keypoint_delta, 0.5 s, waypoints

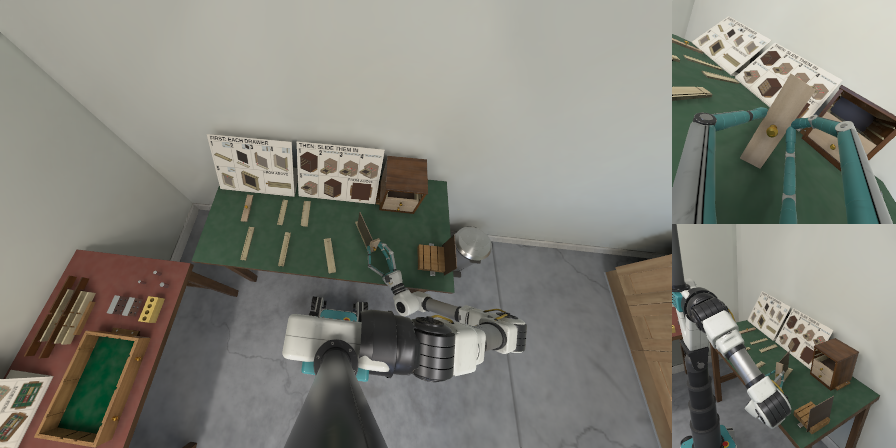R 181 1088 369, -38 1 92, 92 -3 38, 28, tips 0 -34 198, 6 13 195, -1 13 192. Base. Camera 1181, 0 92 40, 100 0 0

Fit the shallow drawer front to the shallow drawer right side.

R501512498496502499504501502t500499500i501500500m499500500 B500499500
